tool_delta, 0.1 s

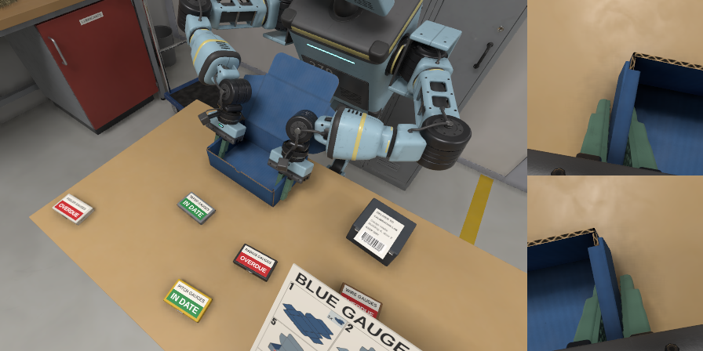R -123 688 628, -28 93 -26, -78 -6 62, 12. L 66 687 477, -20 92 -34, -77 6 63, 12. Base. Camera 712, 2 79 62, 100 -3 0

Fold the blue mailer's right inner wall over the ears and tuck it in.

R498502512495506501497 L493496526504505501498 B500500500
